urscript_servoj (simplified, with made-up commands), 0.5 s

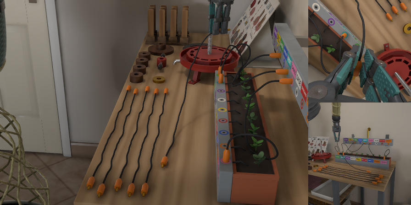R joints 128 -3 21 79 -18 -53 12, 857 -12 252, -2 0 -100, -26 97 1, 13. Torso joints 709. Base. Camera 494 -1295 642, 11 89 -45, 99 -12 0
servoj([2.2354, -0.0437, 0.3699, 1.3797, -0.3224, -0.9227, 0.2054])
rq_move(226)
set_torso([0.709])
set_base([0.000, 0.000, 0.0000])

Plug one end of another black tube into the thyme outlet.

servoj([2.0644, -0.1058, 0.2461, 1.0252, -0.1880, -1.0556, 0.5054])
rq_move(255)
set_base([0.000, 0.000, -0.0003])
